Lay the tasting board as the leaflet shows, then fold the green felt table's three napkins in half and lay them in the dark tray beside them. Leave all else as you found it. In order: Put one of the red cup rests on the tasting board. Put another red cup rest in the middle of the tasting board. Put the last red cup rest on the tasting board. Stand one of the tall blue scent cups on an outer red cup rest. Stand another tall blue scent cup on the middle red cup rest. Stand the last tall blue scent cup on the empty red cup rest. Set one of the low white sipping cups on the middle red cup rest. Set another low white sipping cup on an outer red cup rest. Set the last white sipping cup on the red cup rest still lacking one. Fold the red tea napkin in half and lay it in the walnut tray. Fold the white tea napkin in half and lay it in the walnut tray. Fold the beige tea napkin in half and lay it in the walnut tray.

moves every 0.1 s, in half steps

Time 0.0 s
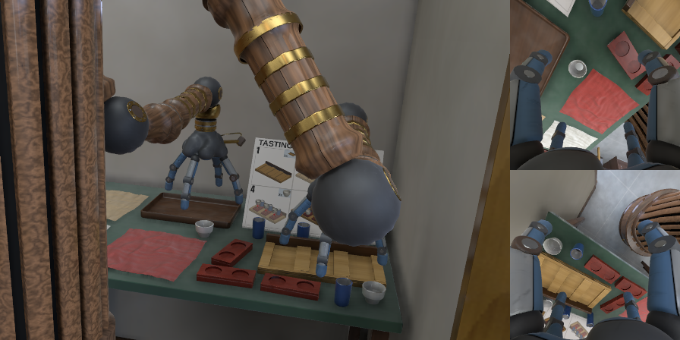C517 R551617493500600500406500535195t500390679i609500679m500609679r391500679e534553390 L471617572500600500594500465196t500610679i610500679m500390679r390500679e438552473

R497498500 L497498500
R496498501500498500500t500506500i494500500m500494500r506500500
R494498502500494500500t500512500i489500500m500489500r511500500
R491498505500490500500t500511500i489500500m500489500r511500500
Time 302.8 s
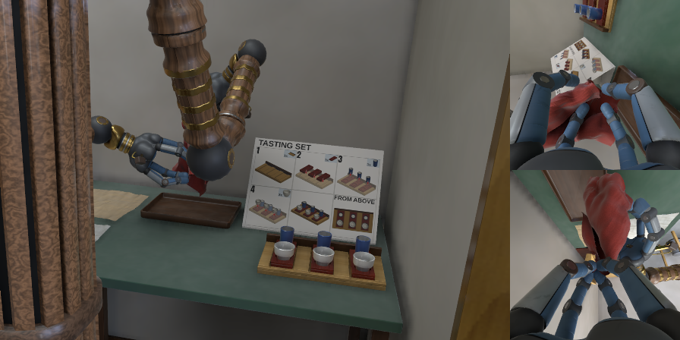C517 R458575616440577522425455452000t500491679i513503679m496510678r487501680e479576514 L456611600590542513480565426042t500531679i555500680m500470679r470500679e342585500

Li512500500
Li511500499
Li510500499
hold
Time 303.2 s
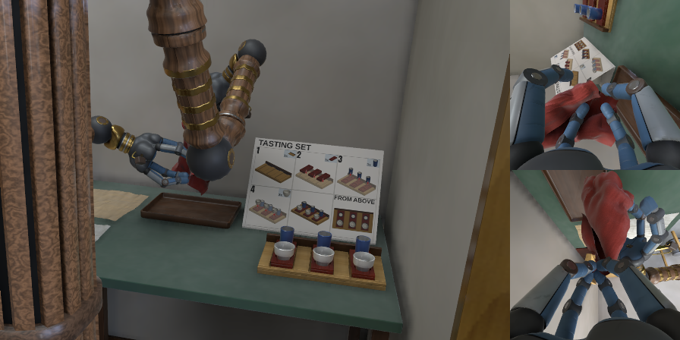C517 R458575616440577522425455452000t500491679i513503679m496510678r487501680e479576514 L456611600590542513480565426042t500531679i568500679m500470679r470500679e342585500

L496498498
L494498499
L494500502
L493500503
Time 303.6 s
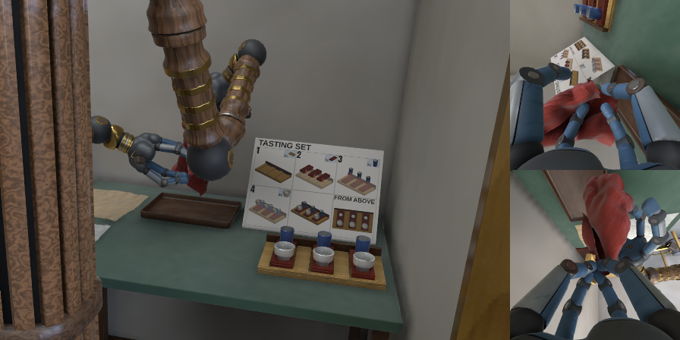C517 R458575616440577522425455452000t500491679i513503679m496510678r487501680e479576514 L455612601590542513480565426042t500531679i572500679m500470679r470500679e342585500

L489500506498500501500
L486500508
L486500508
L488500507
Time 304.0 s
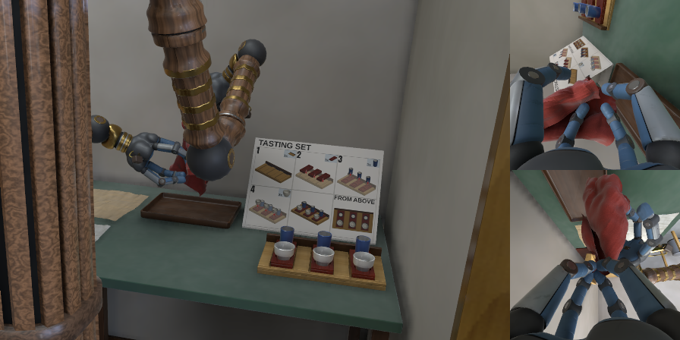C517 R458575616440577522425455452000t500491679i513503679m496510678r487501680e479576514 L453612603589543513480564426042t500531679i572500679m500470679r470500679e342585501

L491500505
L491500502
hold
hold
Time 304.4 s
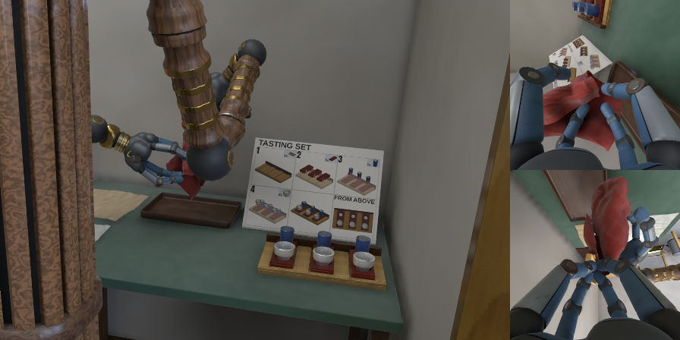C517 R458575616440577522425455452000t500491679i513503679m496510678r487501680e479576514 L451612604589543513480564426042t500531679i572500679m500470679r470500679e342585501

L499498498
hold
L499498498499500498500
hold
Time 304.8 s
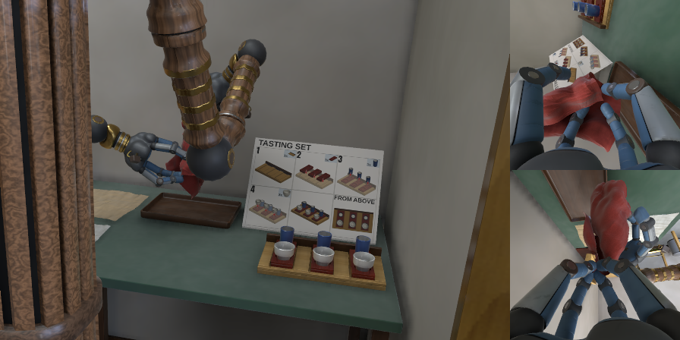C517 R458575616440577522425455452000t500491679i513503679m496510678r487501680e479576514 L452612604590543512480564426042t500531679i572500679m500470679r470500679e342585501

hold
hold
hold
hold
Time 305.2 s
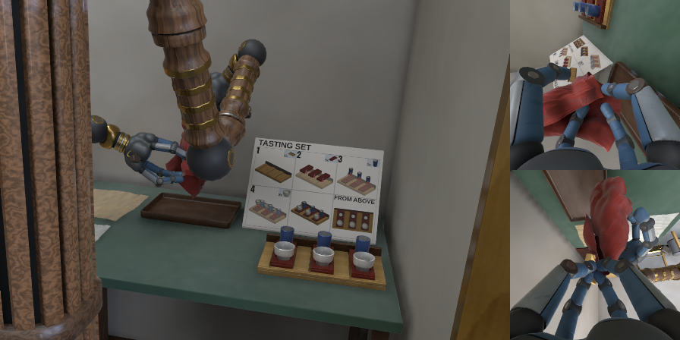C517 R458575616440577522425455452000t500491679i513503679m496510678r487501680e479576514 L451612604590542512480564425042t500531679i572500679m500470679r470500679e342585501

hold
hold
hold
hold
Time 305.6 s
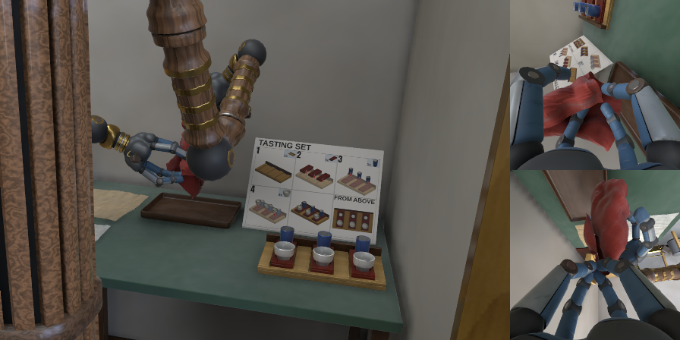C517 R458575616440577522425455452000t500491679i513503679m496510678r487501680e479576514 L452612604590542512480564425042t500531679i572500679m500470679r470500679e342585501

hold
hold
hold
hold
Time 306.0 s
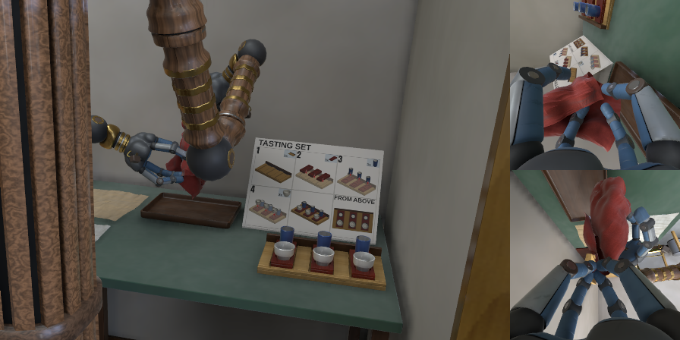C517 R458575616440577522425455452000t500491679i513503679m496510678r487501680e479576514 L452612604590542512480564425042t500531679i572500679m500470679r470500679e342585501

hold
hold
hold
hold
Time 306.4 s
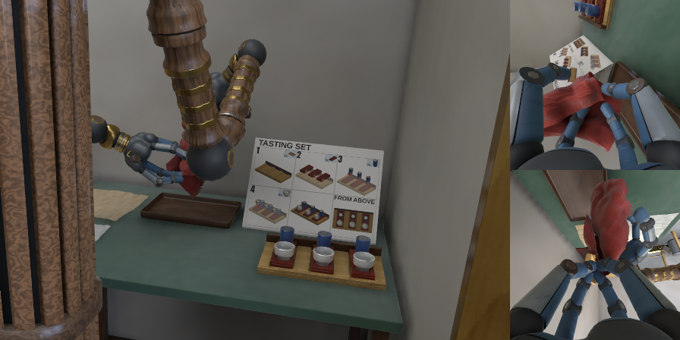C517 R458575616440577522425455452000t500491679i513503679m496510678r487501680e479576514 L452612604590542512480564425042t500531679i572500679m500470679r470500679e342585501

hold
hold
hold
hold
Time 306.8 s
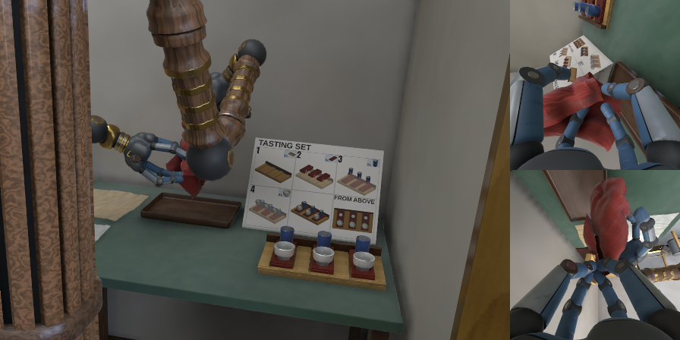C517 R458575616440577522425455452000t500491679i513503679m496510678r487501680e479576514 L452612604590542512480564425042t500531679i572500679m500470679r470500679e342585501

hold
hold
hold
hold
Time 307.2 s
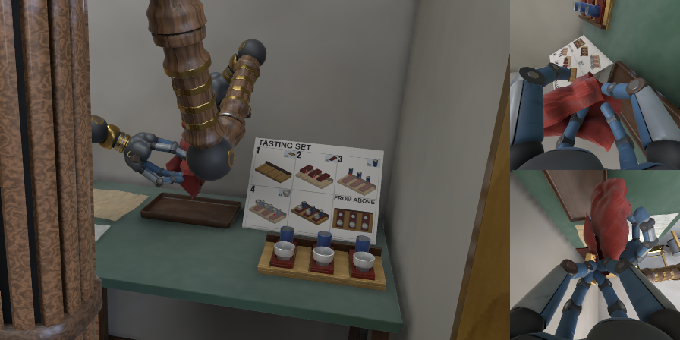C517 R458575616440577522425455452000t500491679i513503679m496510678r487501680e479576514 L452612604590542512480564425042t500531679i572500679m500470679r470500679e342585501

L502500499
hold
L504500499
L507500499
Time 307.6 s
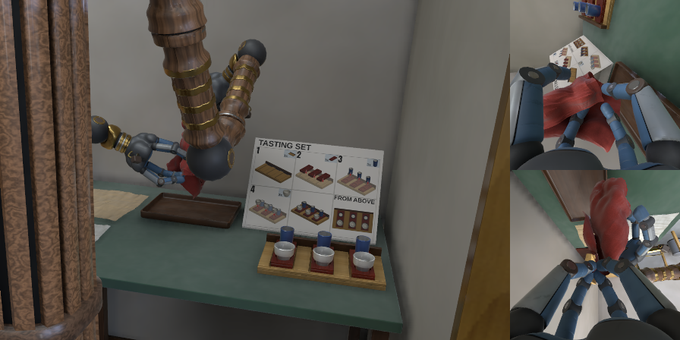C517 R458575616440577522425455452000t500491679i513503679m496510678r487501680e479576514 L453612604590542512480564425042t500531679i572500679m500470679r470500679e342585502

L510500497
L510502497
L510502497
L509500498
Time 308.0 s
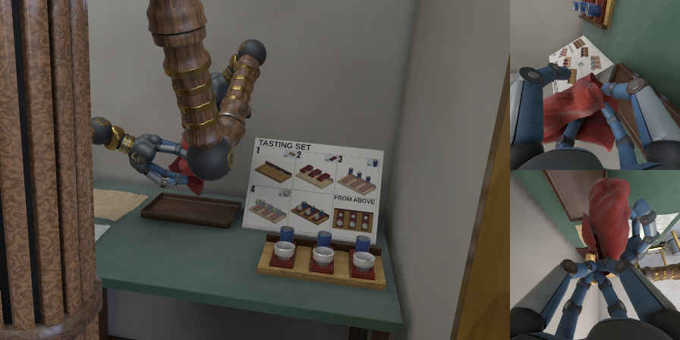C517 R458575616440577522425455452000t500491679i513503679m496510678r487501680e479576514 L455613603590542512480564425042t500531679i572500679m500470679r470500679e343585502

L506498501503500500500
L503498500
hold
hold
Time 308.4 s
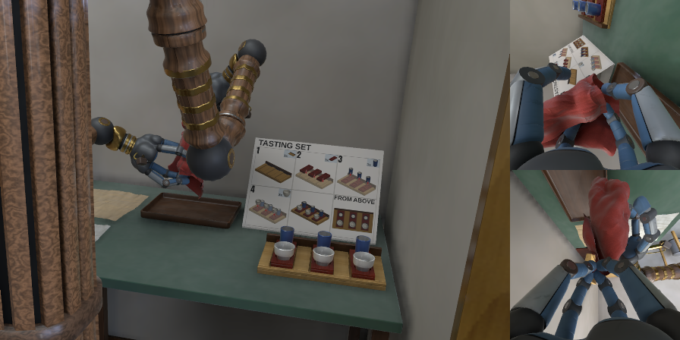C517 R458575616440577522425455452000t500491679i513503679m496510678r487501680e479576514 L456613604590542513480564426042t500531679i572500679m500470679r470500679e344585503

hold
hold
hold
hold
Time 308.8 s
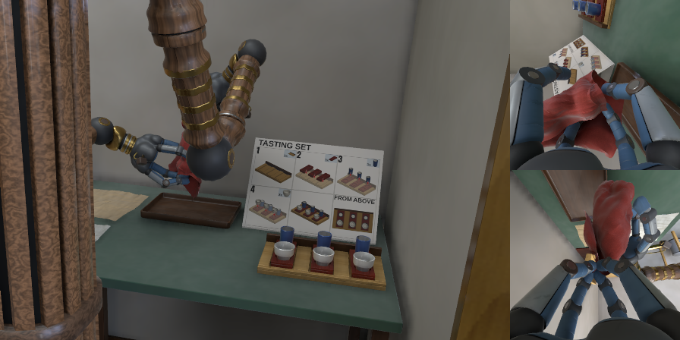C517 R458575616440577522425455452000t500491679i513503679m496510678r487501680e479576514 L456613604590542513480564426042t500531679i572500679m500470679r470500679e344585503

hold
hold
hold
Li488500500
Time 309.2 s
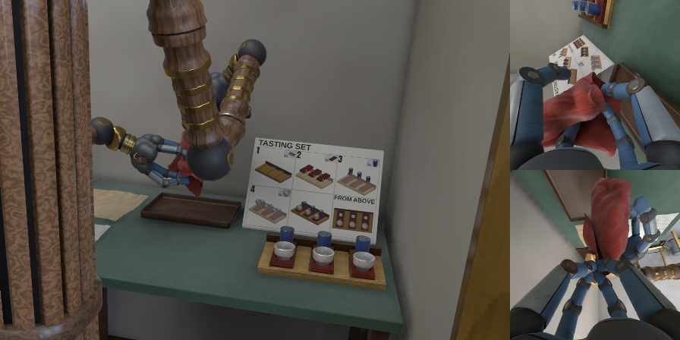C517 R458575616440577522425455452000t500491679i513503679m496510678r487501680e479576514 L456613604590542513480564426042t500531679i571500679m500470679r470500679e344585503

Li494500503
Li494500503
Li493500502
Li490500501
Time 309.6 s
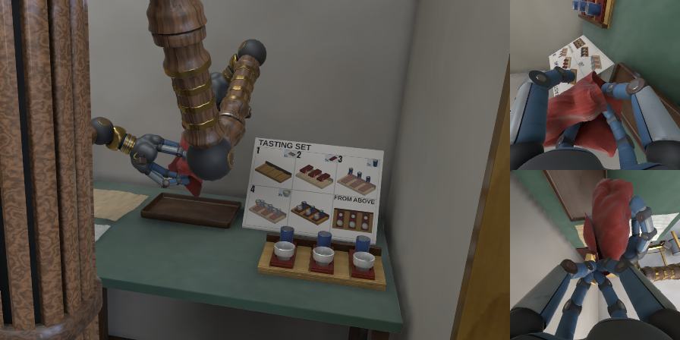C517 R458575616440577522425455452000t500491679i513503679m496510678r487501680e479576514 L456613604590542513480564426042t500531679i562500682m500470679r470500679e344585503

Li490500500
Li490500500
Li489500500
Li489500499
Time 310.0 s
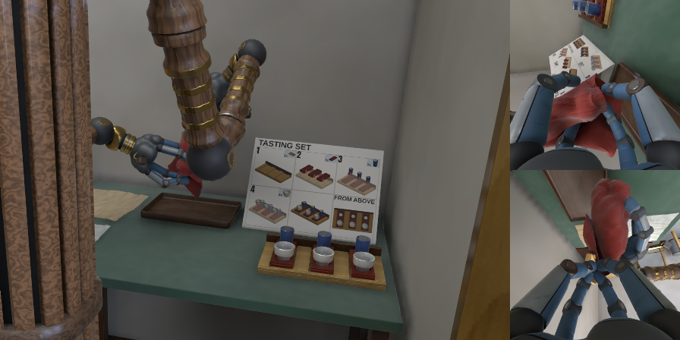C517 R458575616440577522425455452000t500491679i513503679m496510678r487501680e479576514 L456613604590542513480564426042t500531679i549500682m500470679r470500679e344585503

Li489500499
Li489500498
Li489500498
Li489500498
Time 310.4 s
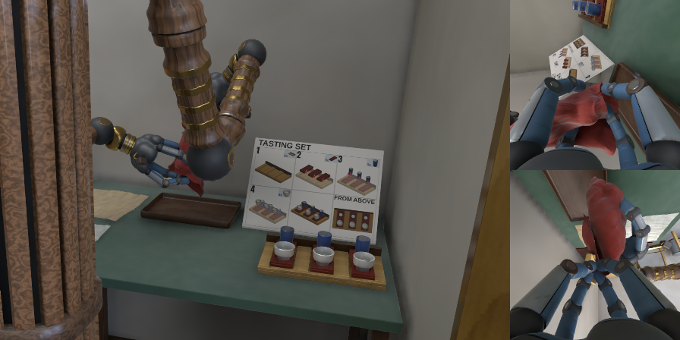C517 R458575616440577522425455452000t500491679i513503679m496510678r487501680e479576514 L456613604590542513480564426042t500531679i536500680m500470679r470500679e344585503

hold
hold
hold
hold
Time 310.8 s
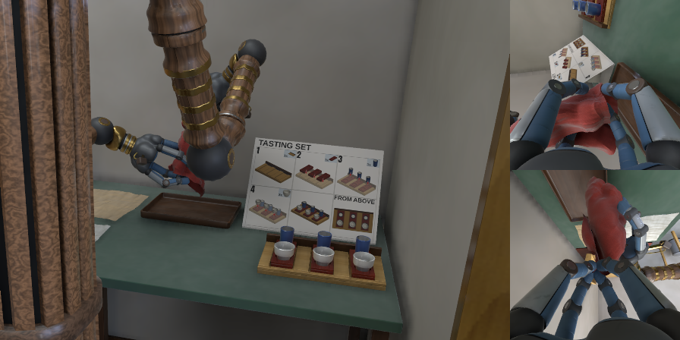C517 R458575616440577522425455452000t500491679i513503679m496510678r487501680e479576514 L456613604590542513480564426042t500531679i530500679m500470679r470500679e344585503

hold
hold
hold
hold
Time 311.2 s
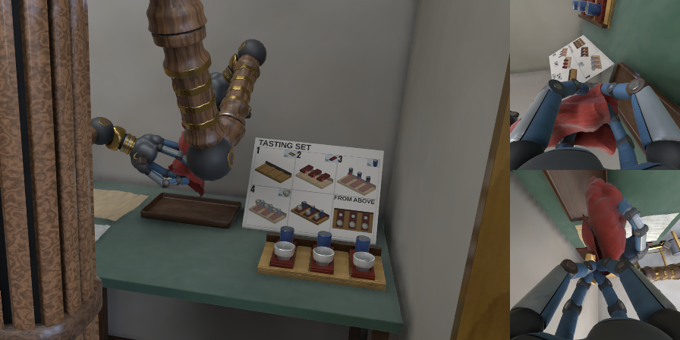C517 R458575616440577522425455452000t500491679i513503679m496510678r487501680e479576514 L456613604590542513480564426042t500531679i530500679m500470679r470500679e344585503

hold
hold
L497498497
L495496497
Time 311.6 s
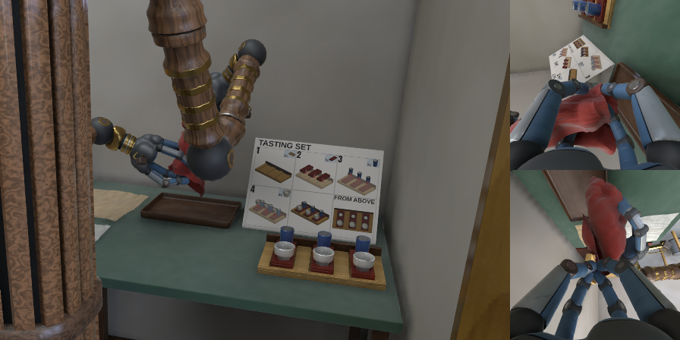C517 R458575616440577522425455452000t500491679i513503679m496510678r487501680e479576514 L456613604590542513480564426042t500531679i530500679m500470679r470500679e344585502

L492494496
L488494494
L485494494
L483492495499500498500
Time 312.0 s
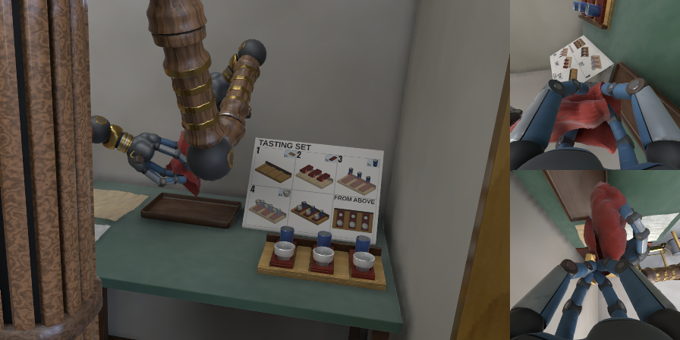C517 R458575616440577522425455452000t500491679i513503679m496510678r487501680e479576514 L453612603590542513480564426042t500531679i530500679m500470679r470500679e342585501

L482492494
L484492493
L485492494
L489494496
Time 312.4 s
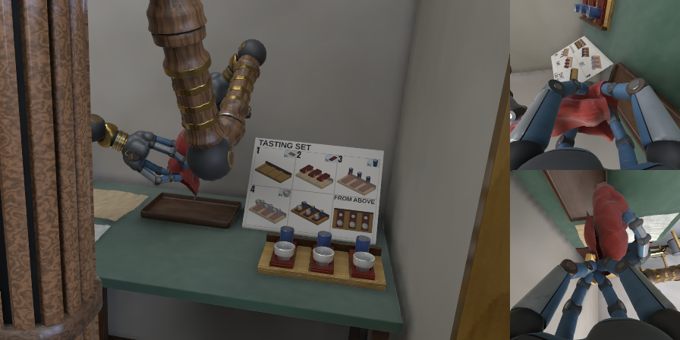C517 R458575616440577522425455452000t500491679i513503679m496510678r487501680e479576514 L450610602590542513480564426042t500531679i530500679m500470679r470500679e341585500

L492494496
L493496498
hold
L497498497
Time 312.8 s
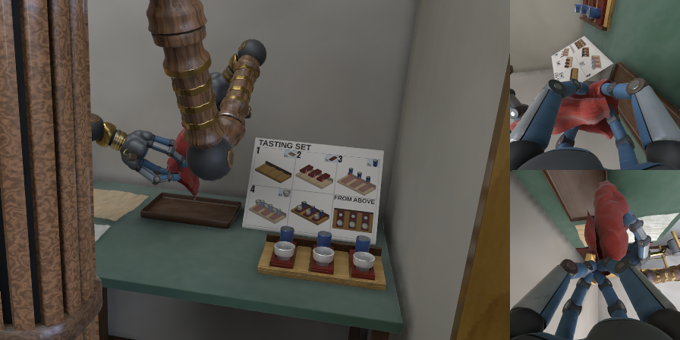C517 R458575616440577522425455452000t500491679i513503679m496510678r487501680e479576514 L449610602590542513481564426042t500531679i530500679m500470679r470500679e340585499

hold
hold
hold
hold
